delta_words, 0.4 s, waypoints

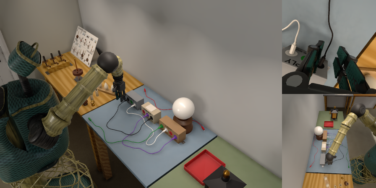R -224 1242 1592, 1 100 1, -75 0 66, 34. Camera 1335, -3 61 79, 100 6 0

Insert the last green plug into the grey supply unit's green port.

R left 71 up 7 near 46 ccw 27
